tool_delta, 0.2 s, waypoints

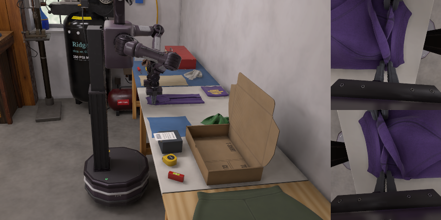R -50 885 1954, -1 100 9, 98 0 18, 4. L -73 885 2084, 2 100 -9, -99 0 -16, 7. Base. Camera 902, 2 43 90, 100 -4 0

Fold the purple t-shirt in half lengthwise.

R500504501500499500497 L499496501500500500501 B500500500
